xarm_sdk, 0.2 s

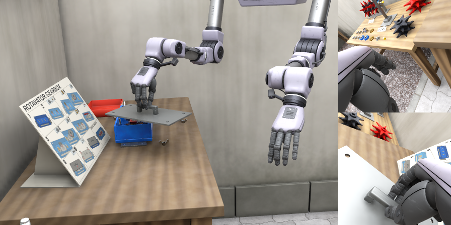R 550 -268 993, 2 -1 -100, 100 2 2, 10, tips 15 36 124, 22 61 126, 5 60 125, -12 43 56, -28 40 51. L 595 243 916, 0 0 -100, -100 0 0, 96, tips 15 12 123, 26 -105 124, 5 -106 125, -16 -106 122, -40 -102 103. Base. Camera 1624 567 1369, -79 -54 -29, -55 83 -5
right.set_servo_cartesian([550.5, -267.7, 992.5, 178.7, 0.5, 91.0])
right.set_gripper_position(86)
right.move_thumb(15.2, 35.7, 124.1)
right.move_index(21.6, 60.7, 125.7)
right.move_middle(5.0, 60.1, 125.1)
right.move_ring(-11.8, 42.9, 56.0)
right.move_little(-27.8, 40.4, 50.8)
left.set_servo_cartesian([595.2, 243.1, 916.3, -179.9, 0.1, -90.0])
left.set_gripper_position(850)
left.move_thumb(15.0, 12.0, 123.1)
left.move_index(25.9, -105.4, 124.4)
left.move_middle(5.0, -106.2, 125.3)
left.move_ring(-16.1, -106.3, 121.7)
left.move_little(-39.7, -102.0, 103.2)
base.move(0.0, 0.0, 0.0)

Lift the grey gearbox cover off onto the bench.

right.set_servo_cartesian([564.3, -250.5, 993.3, 178.5, 0.0, 98.1])
right.set_gripper_position(0)
right.move_thumb(20.0, 70.1, 106.2)
right.move_index(19.6, 40.2, 117.1)
right.move_middle(5.0, 42.5, 116.0)
right.move_ring(-11.6, 42.5, 56.0)
right.move_little(-27.5, 40.0, 51.2)
left.set_servo_cartesian([595.7, 242.8, 916.5, -179.9, 0.0, -90.0])
base.move(0.0, 0.1, 0.0)
